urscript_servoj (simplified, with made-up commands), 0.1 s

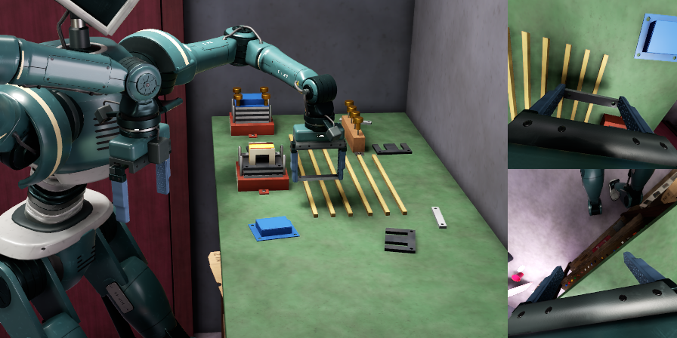R joints -20 133 42 134 -50 73 -118, 291 -198 1051, 0 0 -100, 0 100 0, 110. L joints 70 85 -78 115 -96 83 -28, 365 405 876, 1 0 -100, -85 -53 -1, 96. Torso joints 358. Base. Camera 986 -1203 1623, -40 83 -39, 90 44 0
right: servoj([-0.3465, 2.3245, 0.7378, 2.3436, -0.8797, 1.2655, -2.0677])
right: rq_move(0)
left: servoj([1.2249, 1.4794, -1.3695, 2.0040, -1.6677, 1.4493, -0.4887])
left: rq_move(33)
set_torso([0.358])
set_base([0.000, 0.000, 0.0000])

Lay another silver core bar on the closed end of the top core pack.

right: servoj([-0.3458, 2.3243, 0.7376, 2.3444, -0.8804, 1.2653, -2.0672])
left: servoj([1.1799, 1.6581, -1.3786, 2.1807, -1.6578, 1.3881, -0.4961])
left: rq_move(63)
set_base([0.000, 0.000, -0.0002])
